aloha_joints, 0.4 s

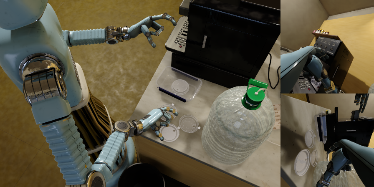R joints -1 53 -57 110 126 44 -131, 390 -222 100, 49 -55 -68, 77 63 5, 73, tips 16 23 126, 16 155 127, 7 69 81, -9 63 73, -21 61 63. L joints -8 22 -15 106 2 7 81, 495 117 304, 45 -86 -24, -86 -34 -39, 108, tips 16 -23 126, 26 -155 127, 7 -155 127, -10 -63 72, -21 -61 63. Torso joints 543. Camera 192 -639 1183, 11 49 -86, 94 -32 -7
[-0.140, 0.388, -0.262, 1.851, 0.029, 0.119, 1.420, 1.00, 0.016, -0.023, 0.126, 0.026, -0.155, 0.127, 0.007, -0.155, 0.127, -0.010, -0.063, 0.072, -0.021, -0.061, 0.063, -0.018, 0.931, -0.990, 1.922, 2.202, 0.772, -2.282, 0.67, 0.016, 0.023, 0.126, 0.016, 0.155, 0.127, 0.007, 0.069, 0.081, -0.009, 0.063, 0.073, -0.021, 0.061, 0.063, 0.543]

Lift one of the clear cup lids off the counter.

[-0.140, 0.388, -0.262, 1.850, 0.029, 0.119, 1.420, 1.00, 0.016, -0.023, 0.126, 0.026, -0.155, 0.127, 0.007, -0.155, 0.127, -0.010, -0.063, 0.072, -0.020, -0.061, 0.063, -0.011, 0.931, -0.998, 1.910, 2.203, 0.765, -2.292, 0.68, 0.016, 0.023, 0.126, 0.017, 0.155, 0.127, 0.007, 0.069, 0.081, -0.009, 0.063, 0.072, -0.020, 0.060, 0.063, 0.544]
